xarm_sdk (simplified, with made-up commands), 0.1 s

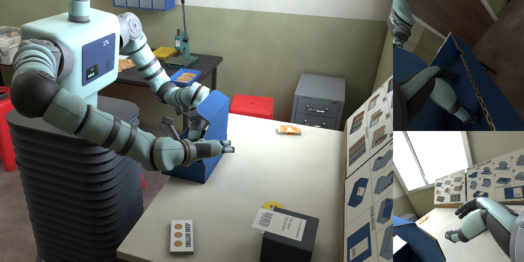R 560 -166 959, -5 90 -43, 99 11 12, 41, tips 13 12 105, 18 66 105, 4 67 105. L 434 26 793, 16 0 -99, -20 98 -3, 81, tips 13 12 102, 18 -85 105, 4 -90 105. Base. Camera 802 -1000 1462, -30 83 -47, 94 35 2
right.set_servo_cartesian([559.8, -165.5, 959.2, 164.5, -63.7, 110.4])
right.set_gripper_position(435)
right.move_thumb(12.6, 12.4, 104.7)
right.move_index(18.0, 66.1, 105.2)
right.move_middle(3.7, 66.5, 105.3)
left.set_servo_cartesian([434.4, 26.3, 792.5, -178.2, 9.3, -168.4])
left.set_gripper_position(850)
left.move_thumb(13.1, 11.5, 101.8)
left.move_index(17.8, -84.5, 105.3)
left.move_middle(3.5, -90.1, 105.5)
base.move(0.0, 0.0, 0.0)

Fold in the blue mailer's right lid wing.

right.set_servo_cartesian([564.5, -166.0, 936.3, 174.6, -68.3, 95.5])
right.set_gripper_position(438)
right.move_thumb(12.7, 12.1, 104.7)
right.move_index(18.0, 66.8, 105.4)
left.set_servo_cartesian([433.8, 27.1, 780.3, -178.3, 9.1, -168.8])
left.set_gripper_position(748)
left.move_thumb(16.7, 4.4, 103.1)
left.move_index(21.5, -73.8, 107.3)
left.move_middle(3.6, -90.0, 105.5)
base.move(0.0, 0.1, 0.0)
